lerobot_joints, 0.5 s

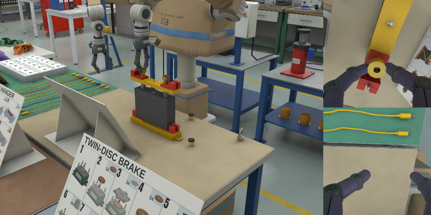R joints 106 55 -125 123 -67 -4 -25, 303 -349 946, 0 0 -100, -100 0 0, 64, tips 0 -19 146, 0 62 147. L joints 124 0 -123 93 -55 31 25, 389 86 1065, 0 0 -100, 93 37 0, 21, tips 0 19 145, 0 -19 146. Torso joints 585. Base. Camera 1327 1154 1510, -64 -65 -40, -71 70 -1
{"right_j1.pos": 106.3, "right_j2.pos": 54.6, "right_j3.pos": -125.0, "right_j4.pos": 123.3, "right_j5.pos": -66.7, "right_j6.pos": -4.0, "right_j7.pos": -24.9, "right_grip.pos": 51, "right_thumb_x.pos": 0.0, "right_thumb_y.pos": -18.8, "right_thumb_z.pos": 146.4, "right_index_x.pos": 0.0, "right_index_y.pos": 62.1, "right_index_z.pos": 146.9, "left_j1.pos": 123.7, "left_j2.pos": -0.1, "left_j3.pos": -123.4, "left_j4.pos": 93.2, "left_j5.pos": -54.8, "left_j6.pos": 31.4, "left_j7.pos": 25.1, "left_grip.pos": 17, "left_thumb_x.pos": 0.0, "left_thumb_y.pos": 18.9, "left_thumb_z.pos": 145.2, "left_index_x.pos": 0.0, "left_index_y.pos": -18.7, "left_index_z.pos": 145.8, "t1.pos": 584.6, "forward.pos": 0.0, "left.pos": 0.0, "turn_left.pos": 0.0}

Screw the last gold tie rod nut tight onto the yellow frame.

{"right_j1.pos": 106.1, "right_j2.pos": 54.5, "right_j3.pos": -125.0, "right_j4.pos": 123.2, "right_j5.pos": -66.6, "right_j6.pos": -4.1, "right_j7.pos": -24.9, "right_grip.pos": 51, "right_thumb_x.pos": 0.0, "right_thumb_y.pos": -19.0, "right_thumb_z.pos": 145.6, "right_index_x.pos": 0.0, "right_index_y.pos": 62.0, "right_index_z.pos": 146.9, "left_j1.pos": 127.6, "left_j2.pos": -2.4, "left_j3.pos": -129.8, "left_j4.pos": 94.6, "left_j5.pos": -46.1, "left_j6.pos": 33.8, "left_j7.pos": -38.7, "left_grip.pos": 5, "left_thumb_x.pos": 0.0, "left_thumb_y.pos": -9.1, "left_thumb_z.pos": 130.8, "left_index_x.pos": 0.0, "left_index_y.pos": 20.4, "left_index_z.pos": 122.2, "t1.pos": 585.4, "forward.pos": 0.1, "left.pos": -0.2, "turn_left.pos": 0.0}
